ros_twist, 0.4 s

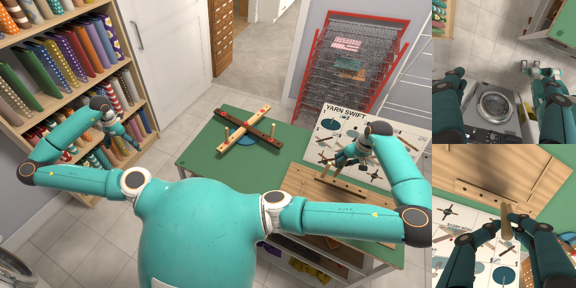R 377 -502 191, 18 7 -98, -14 99 4, 4, tips 0 -12 145, 12 13 147, -12 7 145. L 301 428 210, 0 0 -100, 0 -100 0, 126, tips 0 75 145, 12 -74 147, -12 -74 147. Base. Camera -248 -149 955, 64 17 -75, 21 -98 -5

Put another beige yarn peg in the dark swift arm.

right_twist: {linear: {x: -0.062, y: 0.063, z: 0.027}, angular: {x: 0.01, y: 0.07, z: -0.63}}
right_gripper: {position: 0.000}
right_thumb: {thumb_x: 0.000, thumb_y: -0.004, thumb_z: 0.001}
right_index: {index_x: 0.000, index_y: 0.002, index_z: 0.003}
right_middle: {middle_x: 0.000, middle_y: 0.003, middle_z: 0.003}
left_twist: {linear: {x: 0.000, y: 0.000, z: 0.000}, angular: {x: 0.00, y: 0.00, z: 0.00}}
left_gripper: {position: 0.126}
left_thumb: {thumb_x: 0.000, thumb_y: 0.000, thumb_z: 0.000}
left_index: {index_x: 0.000, index_y: 0.000, index_z: 0.000}
left_middle: {middle_x: 0.000, middle_y: 0.000, middle_z: 0.000}
cmd_vel: {linear: {x: 0.000, y: 0.000}, angular: {z: 0.000}}
